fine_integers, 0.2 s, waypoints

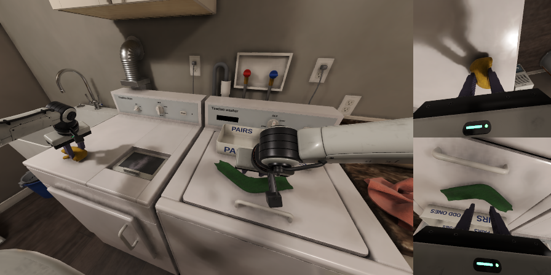R 516 20 1002, 55 10 -83, -18 98 0, 45. L 365 792 936, 1 44 -90, -100 3 0, 31. Base. Camera 151 34 1363, 76 33 -56, 40 -92 0
51602,2017,100217,-2253,25364,673,4468,36519,79159,93603,-19431,19948,4453,3116,0,0,0

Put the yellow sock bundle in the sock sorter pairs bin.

51693,2052,99815,-2276,25343,712,4468,36545,79281,93303,-19417,19940,4453,2139,1,1,0
